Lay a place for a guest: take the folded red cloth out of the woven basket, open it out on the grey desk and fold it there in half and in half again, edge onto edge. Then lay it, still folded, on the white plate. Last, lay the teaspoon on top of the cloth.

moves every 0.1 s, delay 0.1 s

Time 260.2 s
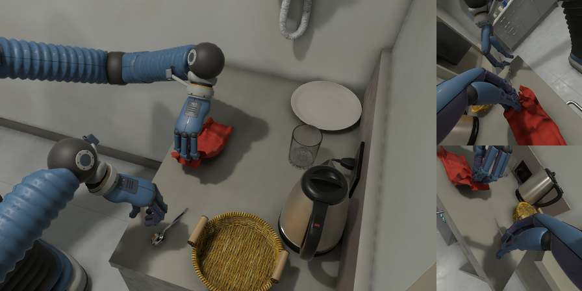C550 R456692364495600500600505502020t515524644i523559642m506559642r489560637e375634253 L480689407496599485528516595000t514470645i523457642m506457642r489458638e414701505

L506487516485500505500
L508491521485500505500
L509495524485500505500
L508497523487500504500
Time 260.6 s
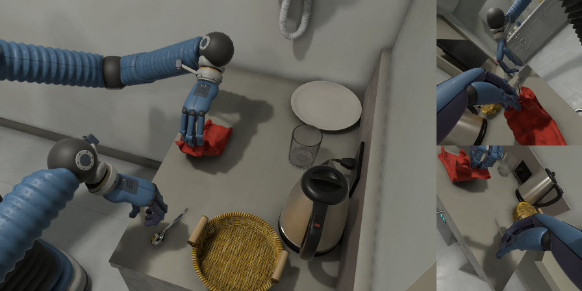C550 R456692364495600500600505502020t515524644i523559642m506559642r489560637e375634253 L483685414489592463526539588000t514470645i523457642m506457642r489458638e409706505

L505498517491500502500
L502498509495500501500
hold
L499498500
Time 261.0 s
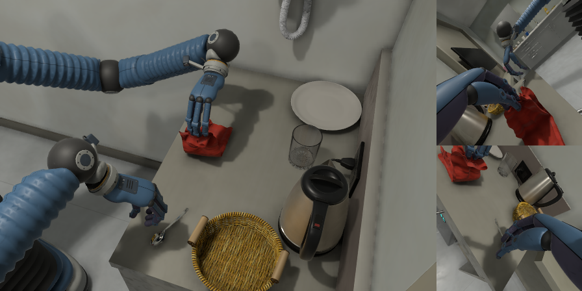C550 R456692364495600500600505502020t515524644i523559642m506559642r489560637e375634253 L485684420486586452524550583000t514470645i523457642m506457642r489458638e406710505

hold
hold
L500499502500501500500
L502500506498501501500
L506503512496500502500
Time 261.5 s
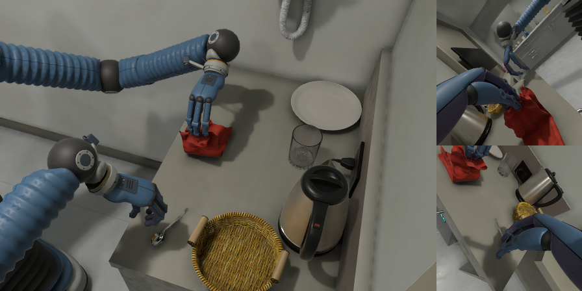C550 R456692364495600500600505502020t515524644i523559642m506559642r489560637e375634253 L486684420486586452525550583000t514470645i523457642m506457642r489458638e406710505

L510506519494500502500
L512508522492501502500
L512510522492501502500
L510512520493501502500
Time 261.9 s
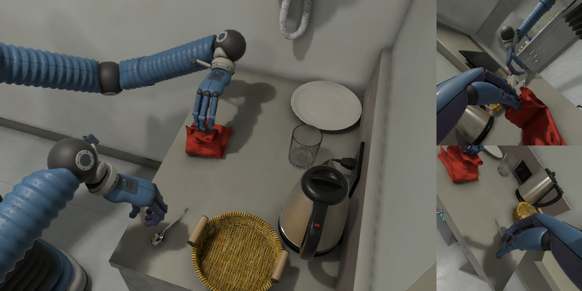C550 R456692364495600500600505502020t515524644i523559642m506559642r489560637e375634253 L490687427483581444524558578000t514470645i523457642m506457642r489458638e404712504

L509512518494501502500
L507512515495501502500
L507513513495501502500
L506513511496501501500
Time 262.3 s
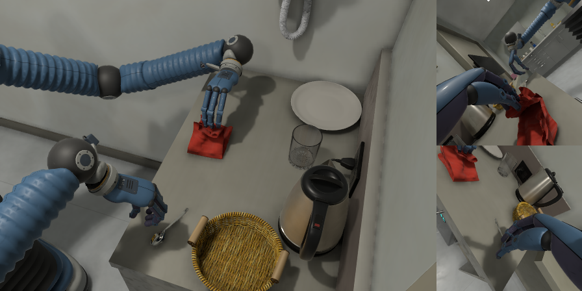C550 R456692364495600500600505502020t515524644i523559642m506559642r489560637e375634253 L494693435480575437523566571000t514470645i523457642m506457642r489458638e403715503

L504510509497501501500
L502505506498501501500
L500501502
hold
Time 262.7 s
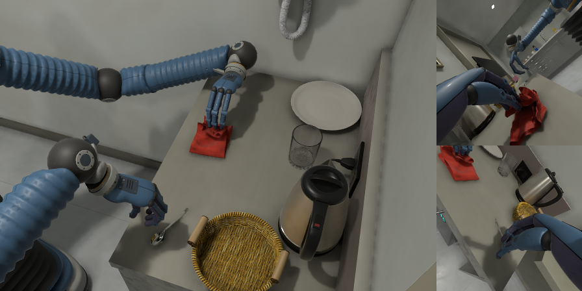C550 R456692364495600500600505502020t515524644i523559642m506559642r489560637e375634253 L496698439477571433522571567000t514470645i523457642m506457642r489458638e403716501

hold
hold
L499498500t502491499i499503498m500500499r500499500
Lt501497500i500495499m500493500r500492500
Lt501505500i500487500m500487500r500484501
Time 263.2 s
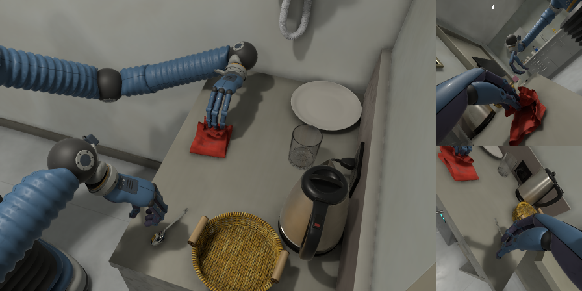C550 R456692364495600500600505502020t515524644i523559642m506559642r489560637e375634253 L496698439477571433523571567000t514469644i523456642m506455641r489457637e403716501

Lt501508500i500485500m500486501r501488499
Lt500508500r500490500
Lr500495500
hold
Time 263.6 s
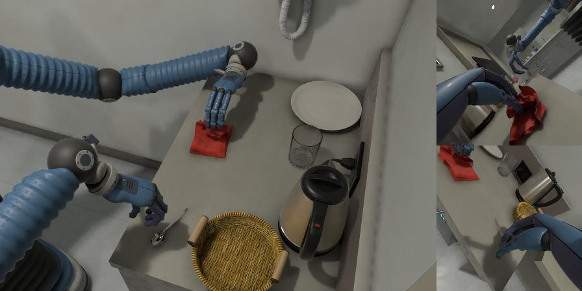C550 R456692364495600500600505502020t515524644i523559642m506559642r489560637e375634253 L496698439477571433523571567021t515476644i523440642m506440642r489441637e403716501

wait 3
L499497502502500499500
L501496505505500498500
L502495509509500496500
L503494512513500495500
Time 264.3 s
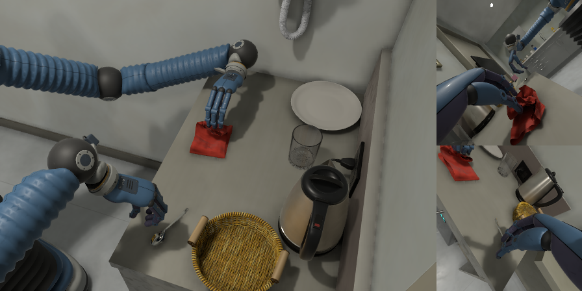C550 R456692364495600500600505502020t515524644i523559642m506559642r489560637e375634253 L496698440478573436524568569022t515477644i523440642m506440642r489439638e404715502

L503492512516499494500t500504500i500496500m500496500r500496500
L501490508517499494500t500506500i500494500m500494500r500494500
L500488503517499495500
L499486500516499495500
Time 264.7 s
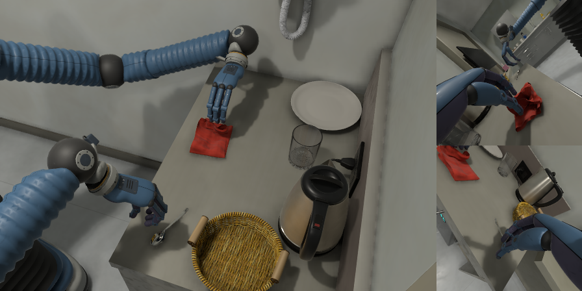C550 R456692364495600500600505502020t515524644i523559642m506559642r489560637e375634253 L498696445484587453527550582029t515481644i523436642m506436642r489436638e406706509

L499486500516498494500
L498486500516498494500
L498487499514499495500
L498489499511499496500
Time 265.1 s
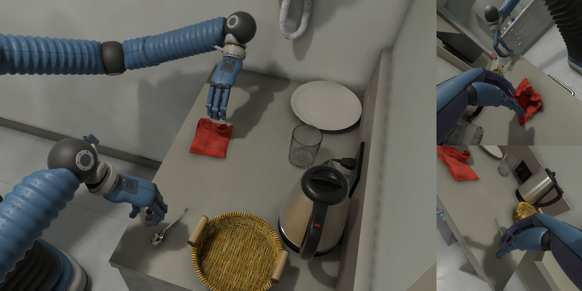C550 R456692364495600500600505502020t515524644i523559642m506559642r489560637e375634253 L499692447492597475528526592034t515483644i523434642m506434642r489433638e408697515

L499493499507499497500
hold
L499497500501500500500
hold
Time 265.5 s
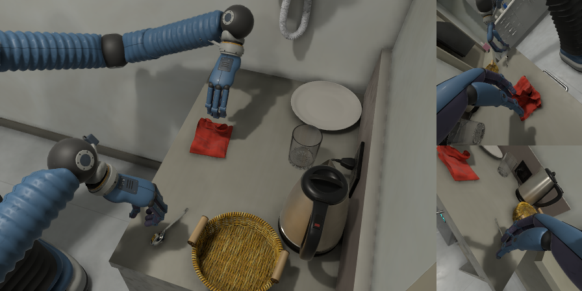C550 R456692364495600500600505502020t515524644i523559642m506559642r489560637e375634253 L499690447496599487528514595034t515483644i523434642m506434642r489433638e410692517

hold
L497498496501500499500t500497500i500503500m500504500r500504500
L496499491503499499500t500495500i500504500m500506500r500505500
L494500483507498498500t500495500i500504500m500506500r500505500
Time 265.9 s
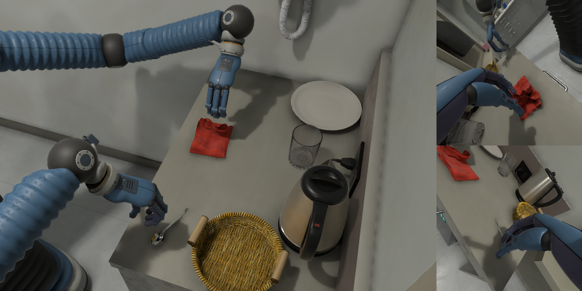C550 R456692364495600500600505502020t515524644i523559642m506559642r489560637e375634253 L499690447496599488528513595032t515483644i523435642m506435642r489434638e410692517

L491502473511497497500t500495500i500504500m500505500r500505500
L488504467515496496500t500495500i500504500r500504500
L488506465516495495500t500499500i500499500m500501499
L490509469512496496500t500495500i500502499m500502499
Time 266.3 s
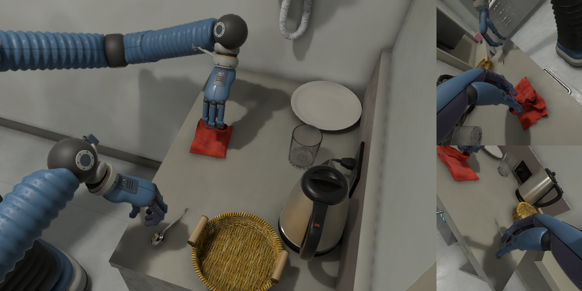C550 R456692364495600500600505502020t515524644i523559642m506559642r489560637e375634253 L496692437500600503524497597019t515476644i523440642m506442642r489441638e413691515

L492514476506498498500t500499500i500501500m500501500
L494515484502499499500t500499500i500501500
L496512491t500495500i500502500m500501500
L497507495t500501500i500502500m500499500
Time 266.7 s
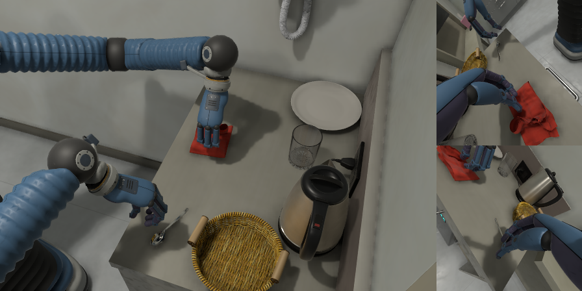C550 R456692364495600500600505502020t515524644i523559642m506559642r489560637e375634253 L493698428503599516520484597016t515473644i523441642m506444642r489442638e415692511

Lt500502500m500499500
hold
L499498500
hold
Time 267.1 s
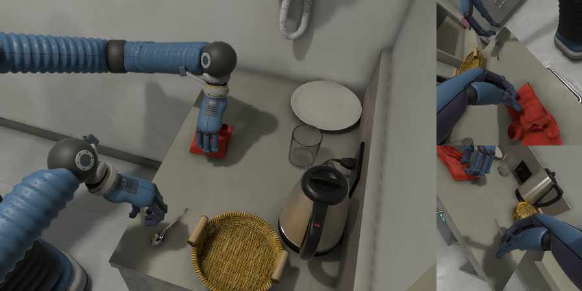C550 R456692363495600500600505502020t515524644i523559642m506559642r489560637e375634253 L493700426503599515520484597016t515474645i523443642m506443642r489442638e415693511

L499501501
L500504503
L500507505
L500508505
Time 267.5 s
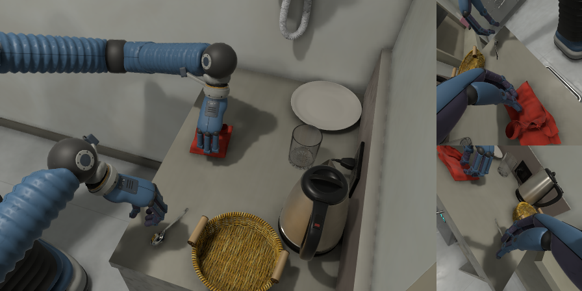C550 R456692364495600500600505502020t515524644i523559642m506559642r489560637e375634253 L493702427503599515520484597016t515474645i523443642m506443642r489442638e414694511

L499507504
L499505502
L499503501
hold
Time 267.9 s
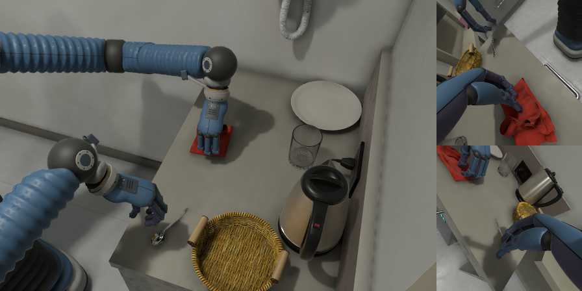C550 R456692364495600500600505502020t515524644i523559642m506559642r489560637e375634253 L493706429503599515520484597016t515474645i523443642m506443642r489442638e412694513

hold
L500498501t500503500i500497501m500498500r500498500
L500498502t500506500i500492501m500494500r500494500
L499498503t500509500i500487501m500491500r500491500
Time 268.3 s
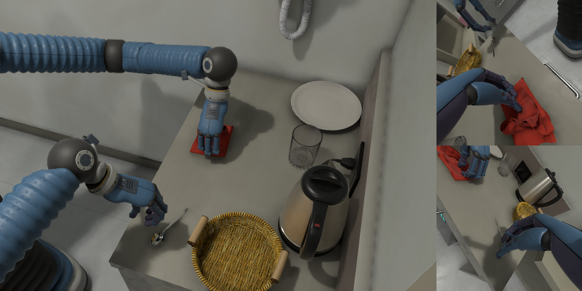C550 R456692364495600500600505502020t515524644i523559642m506559642r489560637e375634253 L494706429503599515520484597018t515476645i523442642m506442642r489441638e412694513

L499498503t500510499i500484500m500490500r500490500
L500498502t500511499i500481500m500489500r500490500
L500498502t500511499i500481500m500489500r500490500
L499498503t500512499i500480500m500489500r500490500
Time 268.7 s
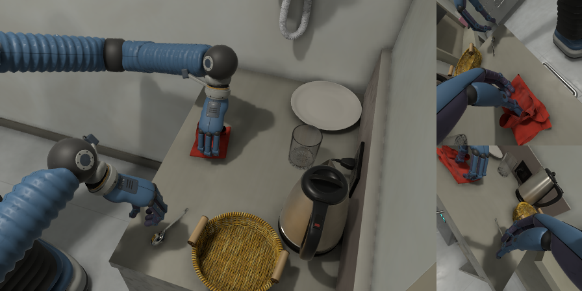C550 R456692364495600500600505502020t515524644i523559642m506559642r489560637e375634253 L494705430503599515520485597045t515487644i522425641m506428642r489428638e412694513

L499499503t500512498i501481499m500488500r500490500
L499499503m500490500
L500500502i501491500m500493500
L500500502i501497501m500497500
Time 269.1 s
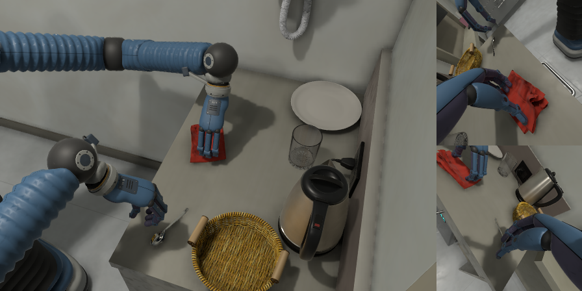C550 R456692364495600500600505502020t515524644i523559642m506559642r489560637e375634253 L494705432503599515520485597074t515499643i523407640m506414642r489416638e411694514

L499499502t500496501i500502502m500500501r500501500
L499499503t500492502i500507502m500503500
L499500503t500489502i500511501m500505500
L499500503t500491501m500504499r500501500
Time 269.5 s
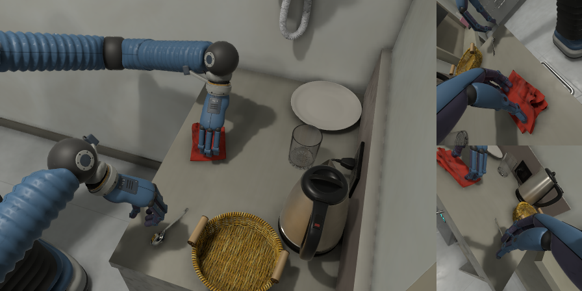C550 R456692364495600500600505502020t515524644i523559642m506559642r489560637e375634253 L494705433503599514520485597066t515494644i523411642m506414642r489417638e411693515

L499499503i500505500m500504500r500503500
L499499503i500504500m500504500r500506500
L499498503m500504500r500506500
L499498503m500503500r500505500
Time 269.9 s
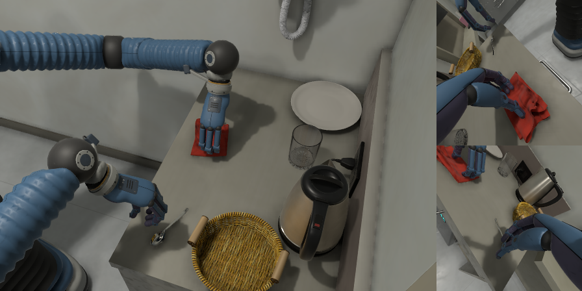C550 R456692364495600500600505502020t515524644i523559642m506559642r489560637e375634253 L495705434503599515520485597052t515487645i523419642m506420642r489422638e411693516

L499498502t500511499i500501501m500499501r500497500
L499498501t500514498i500497501m500495501r500492500
Li500496501
Li500496500
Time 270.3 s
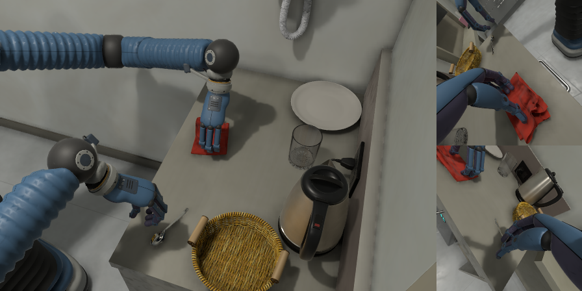C550 R456692364495600500600505502020t515524644i523559642m506559642r489560637e375634253 L495705435503599515520485597064t515498643i523419642m506418642r489418638e410692516

Li500496500
L499498500
L499494499i501497500
L499489499t500499500i500501500m500502500r500502500
L498485498t500495501i500506500m500506500r500505500
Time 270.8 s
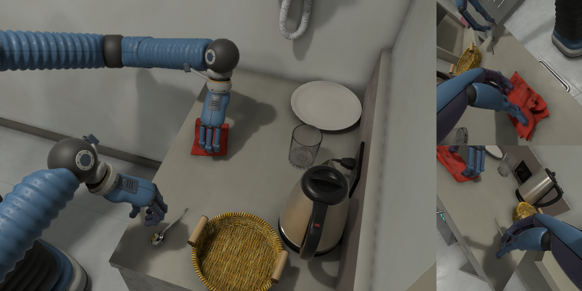C550 R456692364495600500600505502020t515524644i523559642m506559642r489560637e375634253 L495704435503599515520485597070t515501643i523415642m506417642r489416638e411692516

L497484497500499500500t500492501i500510500m500509500r500509500
L497486496498498500500t500490501i500511500m500510500r500510500
L497490495497497500500t500489501i500511500m500506500r500510500
L496492494497497501500t500495500i500505500m500506500r500505500
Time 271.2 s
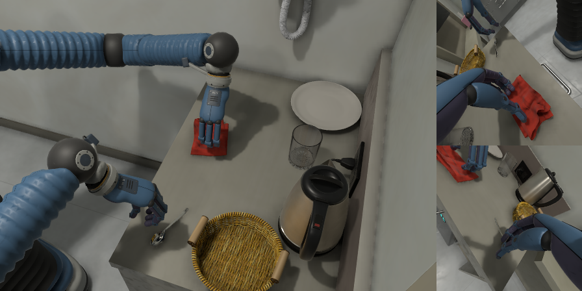C550 R456692364495600500600505502020t515524644i523559642m506559642r489560637e375634253 L494699434503599514518486597052t515493644i523425642m506426642r489425638e412691516

L496492493496496501500t500495500i500504500m500505500r500504500
L496492493496496500500m500502499
L496493493497497500500t500493501i500505499m500502499
L496493494497497500500t499500500i500501500m500501500
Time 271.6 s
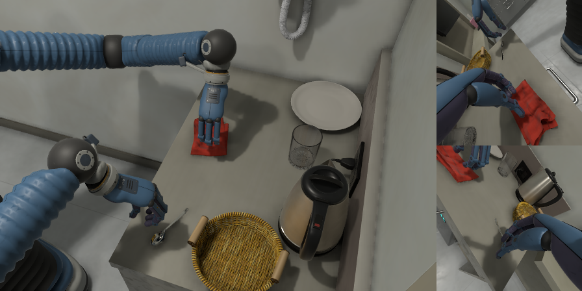C550 R456692364495600500600505502020t515524644i523559642m506559642r489560637e375634253 L493696431501600509513491599037t515484644i523433642m506432642r489432638e411692515

L497494494497497500500t500501500i500499500
hold
hold
L498498500
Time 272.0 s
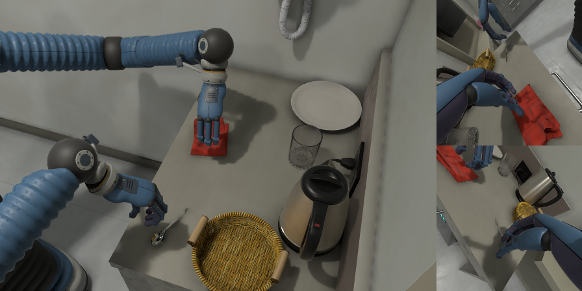C550 R456692364495600500600505502020t515524644i523559642m506559642r489560637e375634253 L492695429501600505510495599035t515484645i523433642m506433642r489433638e411693515

hold
hold
L499502500
L499507499500499500500
L499513499500498500500
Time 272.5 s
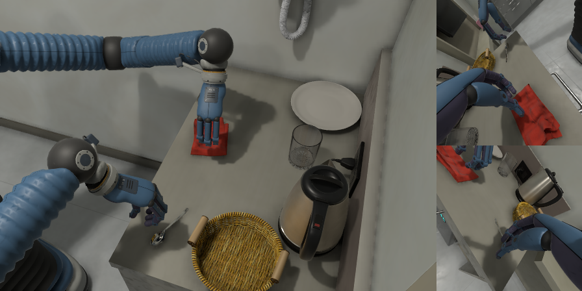C550 R456692364495600500600505502020t515524644i523559642m506559642r489560637e375634253 L492695429501600505510494599035t515484645i523433642m506433642r489433638e411693515

L499517499500498500500
L499516499500498500500
L499512500
L499507500
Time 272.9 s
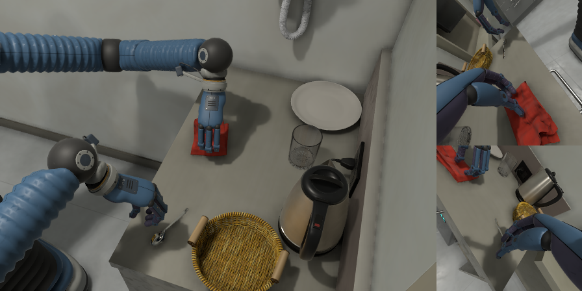C550 R456692364495600500600505502020t515524644i523559642m506559642r489560637e375634253 L492703428500600505507495600035t515484645i523433642m506433642r489433638e408696515

L499505499
L499504499
L499503500
hold
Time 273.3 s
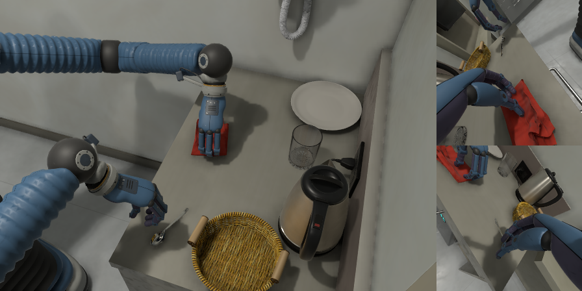C550 R456692364495600500600505502020t515524644i523559642m506559642r489560637e375634253 L492706428500600505507495600035t515484645i523433642m506433642r489433638e407697516

hold
Li500499501m500499500
Lt500501500
L498501500
Lt500497500i500502501m500504500r500504500
L499502500t500496500i500504500m500505500r500506500
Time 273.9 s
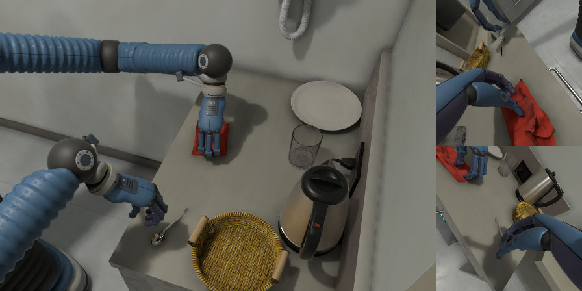C550 R456692364495600500600505502020t515524644i523559642m506559642r489560637e375634253 L492706428500600505507495600035t515484645i523434642m506433642r489433638e407697516

Lt500496500i500504500m500505500r500506500
Lt500495500i500504500m500505500r500506500
Lt500495500i500503501m500505500r500506500
Lt500495500i500503501m500505500r500506500
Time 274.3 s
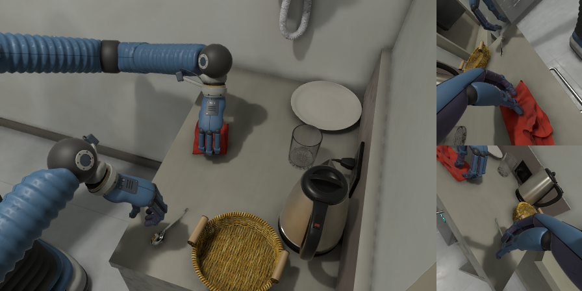C550 R456692364495600500600505502020t515524644i523559642m506559642r489560637e375634253 L492706429500600505507495600025t515481644i523440641m506440642r489441638e407697516

Lt500495500i500503501m500505500r500506500
Lt500495500i500504500m500505500r500506500
Lt500495500i500504500m500505500r500506500
Lt500495500i500504501m500505500r500506499
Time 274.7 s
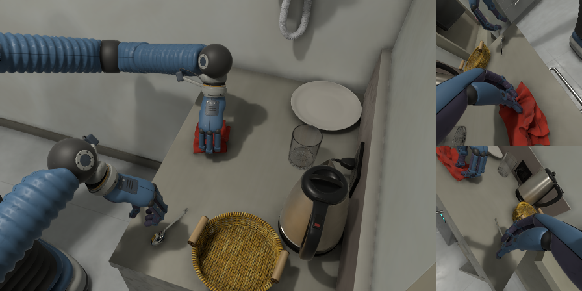C550 R456692364495600500600505502020t515524644i523559642m506559642r489560637e375634253 L492706429501600505507495600015t514477644i523446642m506447642r489449638e407697516

Lt500495500i500503501m500505500r500506499
Lt500495500i500504500m500505500r500505500
Lt501495500i500505500m500505500r500504500
Lt501495500m500505500
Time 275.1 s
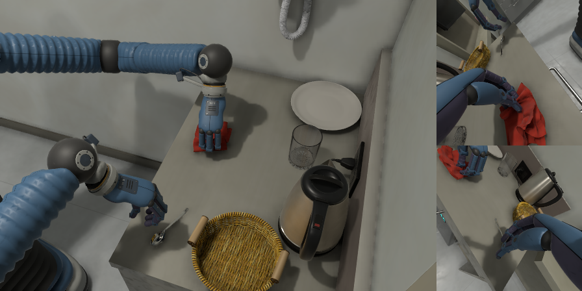C550 R456692364495600500600505502020t515524644i523559642m506559642r489560637e375634253 L492706429501600506507494600007t514474644i523451642m506453642r489456638e407697516

Lt501500500i500504500m500505500
Li500505500
hold
Lt500497500i500500499
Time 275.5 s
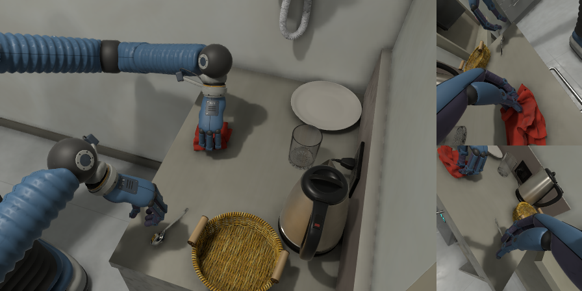C550 R456692364495600500600505502020t515524644i523559642m506559642r489560637e375634253 L492706428501600506507494600004t515475644i523456642m506457643r489458637e407697516

Lt500492500i499501498m499503498
Lt500487500i499503498m499504498
Lm500504498
Lt501488500i499504498
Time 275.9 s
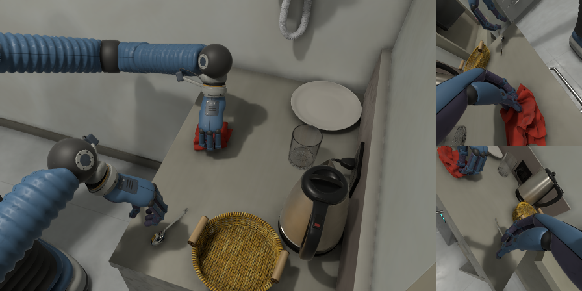C550 R456692364495600500600505502020t515524644i523559642m506559642r489560637e375634253 L492706429501600506507494600002t515474644i523456641m506458643r489458637e407697516

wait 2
L498498499
L498493499
L499484500
L499474500
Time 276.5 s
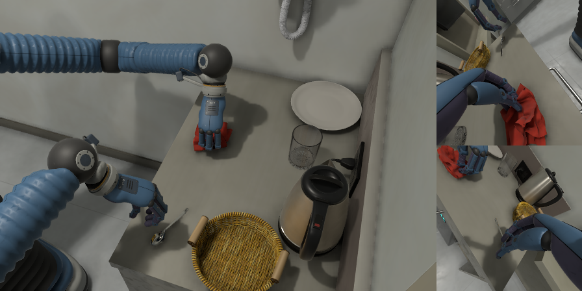C550 R456692364495600500600505502020t515524644i523559642m506559642r489560637e375634253 L492705429500600506507494600002t515473644i523456641m507457643r489458637e407697516

L498471500
L498477500
L499486500
hold
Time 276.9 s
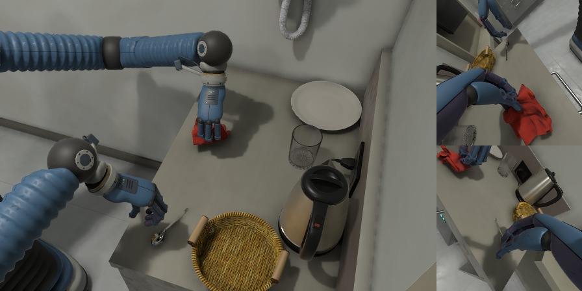C550 R456692364495600500600505502020t515524644i523559642m506559642r489560637e375634253 L492696429501600506507494600001t515473644i523456641m507457643r489458637e410693515

hold
L498498500
hold
R497496498 L499495500500498500500
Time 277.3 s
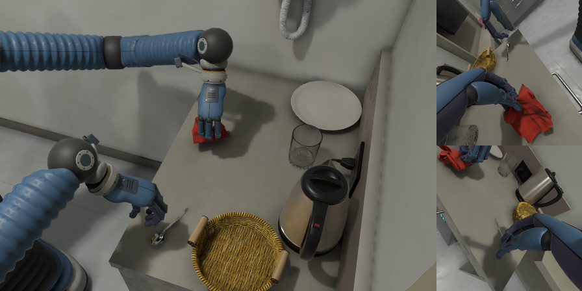C550 R456692364495600500600505502020t515524644i523559642m506559642r489560637e375634253 L492695429500600505507495600001t515473644i523456641m507457643r489458637e411693515

R496493496 L501490501500495500500
R493488492 L503482504500491500500
R490482487 L506474507500487500500
R486479482 L509472508500484499500
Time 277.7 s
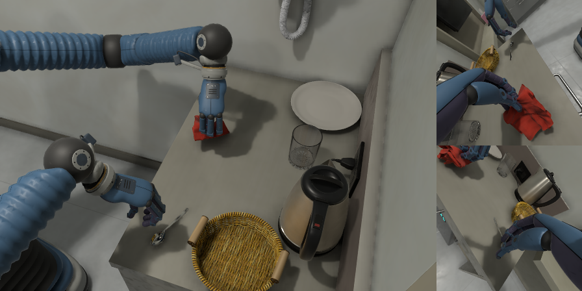C550 R454690362495600500600505502020t515524644i523559642m506559642r489560637e374633251 L493691430500600506500494600001t515473644i523456641m507457643r489458637e411692516

R483480480500501500500 L512477509500482499500
R480483475500503500500 L514484510500482500500
R476485470500505500500 L516489510500482500500
R474487465500506500500 L517492510500482500500
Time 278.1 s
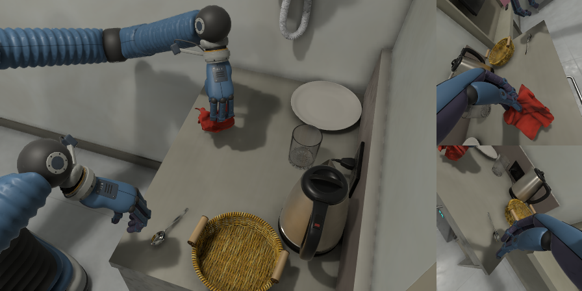C550 R448682353495600500600505500020t515524644i523559642m506559642r489560637e367628243 L498682434498600505475495597001t515473644i523456641m507457643r489458637e412687518

R473489464500506500500 L518494511500481499500
R472491464500507501500 L518496512500481499500
R472491464500507501500 L519497512500482499500
R474491466500506500500 L520496511500482499500
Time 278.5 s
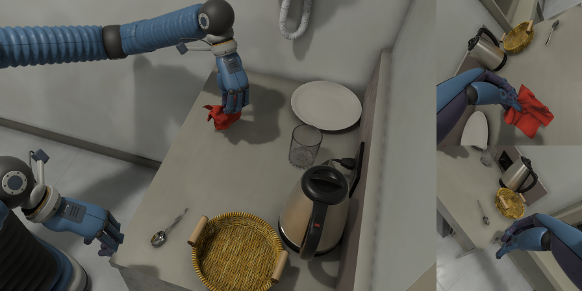C550 R437678338495600501599505491020t515524644i523559642m506559642r489560637e355626231 L506680439497600504449495586001t515473644i523456641m507457643r489458637e412685519

R477492470499505500500 L520496511500481500500
R482493477500504501500 L520497510500481500500
R487495485500502501500 L520498510501482499500
R493497491 L521497509501482499500
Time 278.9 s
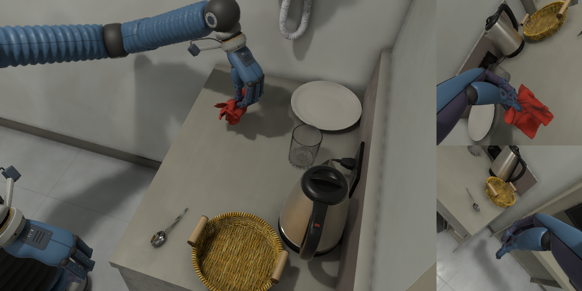C550 R428675326495600501598505483020t515524644i523559642m506559642r489560637e343625221 L515680443496600503427495569001t515473644i523456641m507457643r489458637e413684519

R496498497500501500500 L521496509500482499500i499505498
R498498499 L521498508500481500500
L521497508501481499500
L521497507501482499500m499505497
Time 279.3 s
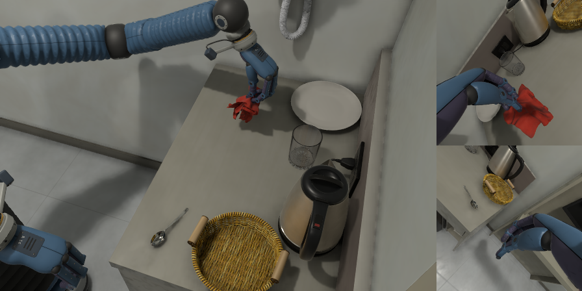C550 R426675323495600501598505481020t515524644i523559642m506559642r489560637e341624220 L525680447495600502412494546001t515473644i523456642m507457643r489458637e417683516

L522497507500482499500
L522498507500481499500t500489500
L521498507500481499500
L521498507501482500500
